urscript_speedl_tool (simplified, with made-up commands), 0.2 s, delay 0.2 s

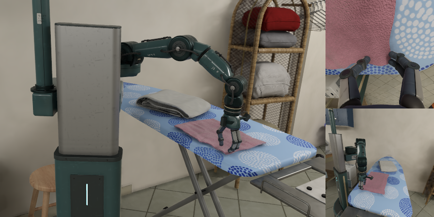R 260 461 1113, -2 100 4, 55 4 -83, 38, tips 0 -27 122, 10 25 123, -10 25 123. Camera 1385, 2 29 96, 100 -6 0

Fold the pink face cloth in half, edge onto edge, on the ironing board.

speedl(in_tool([0.000, 0.000, 0.000, 0.00, 0.00, 0.00]), a=5)
rq_move(156)
set_thumb([0.000, 0.009, -0.001])
set_index([0.000, -0.007, 0.002])
set_middle([0.000, -0.010, 0.002])
